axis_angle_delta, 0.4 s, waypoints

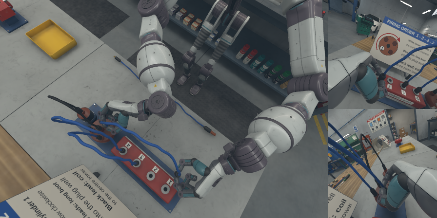R 1015 12 132, 81 -6 -58, -7 -100 -1, 0, tips 26 43 132, 29 64 134, 9 56 79. L 971 330 139, 33 -73 -59, -90 -44 4, 6, tips 24 -39 133, 27 -75 135, 9 -56 78. Base. Camera 994 231 719, -31 -16 -94, -64 77 8

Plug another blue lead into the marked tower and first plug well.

right position: 0.1 -0.1 -0.1; rotation: -0.68 0.72 -0.11 0.5; gripper: 0.3; thumb: -0.1 -0.6 0.1; index: -0.2 1.5 0.1; middle: 0.0 -0.3 1.0
left position: 0.3 0.0 -0.1; rotation: -0.05 1.00 -0.06 0.1; gripper: 0.0; thumb: 0.0 -0.4 -0.1; index: 0.1 0.5 -0.3; middle: 0.0 0.0 0.0
base: 0.0 0.0 0.0
